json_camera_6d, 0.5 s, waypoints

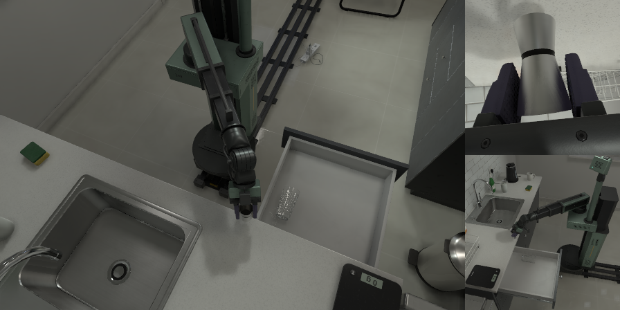R 43 183 905, 7 92 38, 100 -6 -4, 43. Camera 1872, -7 -51 -86
{"arm": {"position": [0.043, 0.183, 0.905], "rotation": [0.013, -0.379, 0.925, 0.997, -0.061, -0.039], "gripper": 0.043}}

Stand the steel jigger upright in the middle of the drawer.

{"arm": {"position": [0.232, 0.135, 0.918], "rotation": [0.002, -0.380, 0.925, 0.996, -0.077, -0.034], "gripper": 0.034}}
